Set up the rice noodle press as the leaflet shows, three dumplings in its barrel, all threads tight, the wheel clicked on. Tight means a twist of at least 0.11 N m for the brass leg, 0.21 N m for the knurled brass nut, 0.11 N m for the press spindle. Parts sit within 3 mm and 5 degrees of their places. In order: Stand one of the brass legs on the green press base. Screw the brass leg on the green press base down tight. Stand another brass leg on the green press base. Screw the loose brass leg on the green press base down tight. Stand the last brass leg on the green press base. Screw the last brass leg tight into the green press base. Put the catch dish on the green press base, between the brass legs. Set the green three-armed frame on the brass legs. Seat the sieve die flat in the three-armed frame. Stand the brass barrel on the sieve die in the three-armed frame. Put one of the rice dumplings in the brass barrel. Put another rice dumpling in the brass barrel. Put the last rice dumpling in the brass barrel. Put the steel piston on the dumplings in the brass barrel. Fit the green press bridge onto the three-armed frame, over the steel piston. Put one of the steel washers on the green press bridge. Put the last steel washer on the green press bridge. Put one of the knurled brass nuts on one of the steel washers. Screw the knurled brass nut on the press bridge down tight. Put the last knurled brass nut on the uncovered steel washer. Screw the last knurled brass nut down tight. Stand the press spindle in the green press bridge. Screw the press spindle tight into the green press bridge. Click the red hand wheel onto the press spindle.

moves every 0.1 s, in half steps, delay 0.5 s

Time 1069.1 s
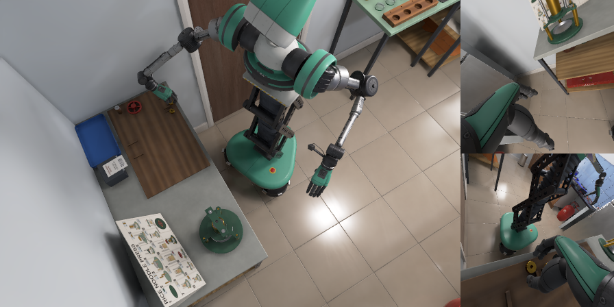C566 R389891505501600500597499474042t515518624i524575625m506575625r490540566l479539560e431807537 L578871369500600500551500586096t515512623i521399626m504394626r487393622l472396602e632805461

R500500500t500501500i500498500m500498500
R500500500t500502501i500497501m500496501
Ri500496500
Rt500504500i500495500m500495500
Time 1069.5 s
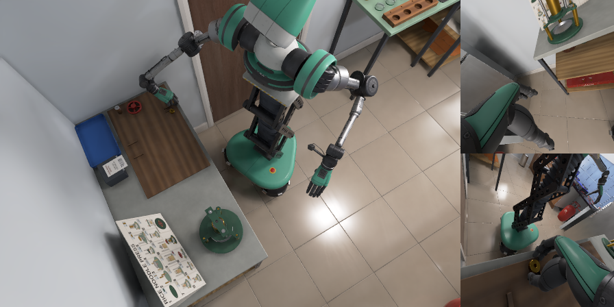C566 R389895505501600500597499475032t515524624i524571625m506572625r490540565l479539559e431808534 L578871369500600500551500586096t515512623i521399626m504394626r487393622l472396602e632805461

Rt500505500i500494500m500495500
Rt500505500m500495500
Rt499500500i500495500m500499500
Rt500504499i500498499m500498499
Rt501510497i499496498m500496498r500500498l501500498
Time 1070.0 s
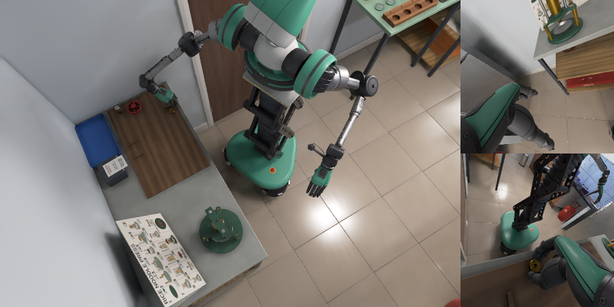C566 R389895505501600500597499475026t515526625i524567625m506567625r490540566l478539560e431808534 L578871369500600500551500586096t515512623i521399626m504394626r487393622l472396602e632805461

Rt502516495i499495498m500493497r500500497
Rt502513497m500494498l501500497
Rt501512497r500500497l501500497
Rm500493498r500500497
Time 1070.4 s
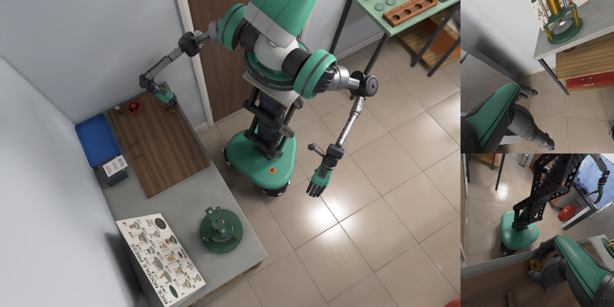C566 R389895505501600500597499475023t515527625i524563626m506565626r490540566l478539560e431808534 L578871369500600500551500586096t515512623i521399626m504394626r487393622l472396602e632805461

Rt501510498i499495499m500494498r500500497l500500498
Rr500500497l500500498
Rl500500498
R500496500t501510497r500501497l500501498
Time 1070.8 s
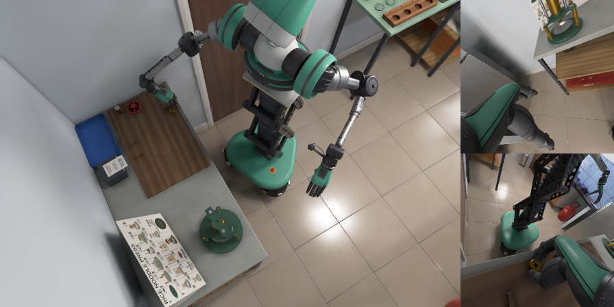C566 R389895505501600500597499475020t515529624i524564625m506565625r490540563l479539557e431808534 L578871369500600500551500586096t515512623i521399626m504394626r487393622l472396602e632805461

R500486500
R500472494500502500500
R504458484500506500500r499501499l500501499
R508448471500512500500
